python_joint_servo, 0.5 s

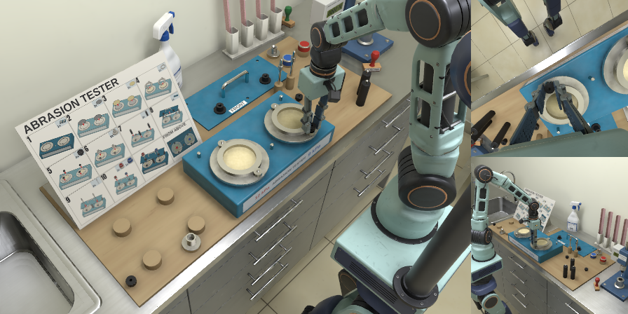R joints -33 10 -50 128 10 47 172, 366 -78 142, -1 0 -100, 26 97 0, 23. Torso joints 426. Base. Camera -91 670 1002, 46 -46 -76, -70 -72 1
arm.servo_j([-0.582, 0.171, -0.870, 2.237, 0.182, 0.812, 2.995])
arm.gripper.move(0.023)
torso.move(0.426)
base.move(0.000, 0.000, 0.000)

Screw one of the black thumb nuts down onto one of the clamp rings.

arm.servo_j([-0.429, 0.144, -0.697, 2.241, 0.127, 0.799, 1.960])
arm.gripper.move(0.033)
